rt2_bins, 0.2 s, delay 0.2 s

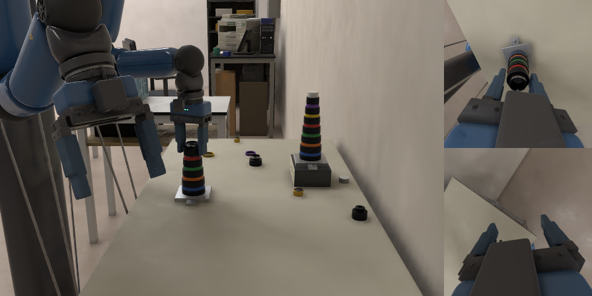R 395 -399 278, 36 -21 -91, -50 -87 0, 94. L 254 171 132, 0 0 -100, 99 -11 0, 52. Base. Camera 689 -862 480, -31 90 -30, 95 32 -1

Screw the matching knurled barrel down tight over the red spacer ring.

0 128 128 128 128 128 128 0 128 128 128 128 128 213 115 128 128 128
